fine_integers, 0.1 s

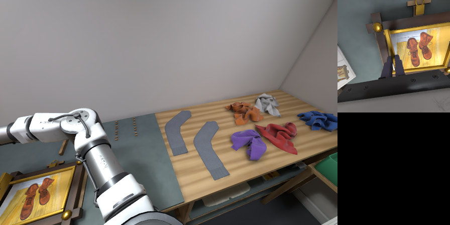R 572 493 959, 0 -1 -100, 10 -100 1, 9. Base. Camera 251 -25 1428, 74 -23 -64, -30 -96 0
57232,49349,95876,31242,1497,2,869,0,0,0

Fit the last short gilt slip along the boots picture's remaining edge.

55559,52055,95176,31360,-4,38,0,-3,23,0
